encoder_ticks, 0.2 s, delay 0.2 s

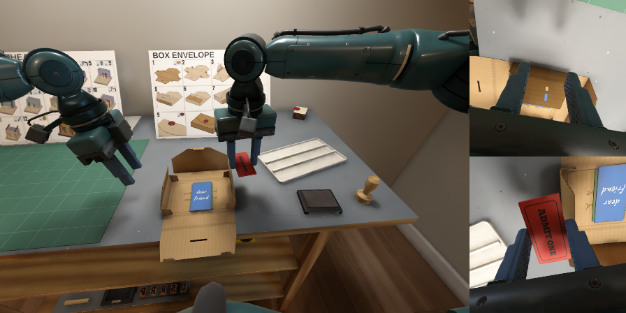R joints 113 24 -99 97 110 -88 64, 436 -62 106, 1 0 -100, -13 99 0, 39. L joints 119 50 -109 106 115 -79 -38, 436 184 97, 0 -20 -98, 100 0 0, 40. Torso joints 252. Base. Head -6 38. Camera 115 -9 372, 78 -8 -62, -10 -99 0
3333,2326,919,3156,3304,1048,2771,39,3396,2617,807,3260,3356,1150,1619,40,252,0,0,2048,1980,2481

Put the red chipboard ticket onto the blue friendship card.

3323,2154,918,3047,3320,1077,2900,35,3396,2617,807,3261,3355,1152,1619,40,253,0,0,2048,1980,2480
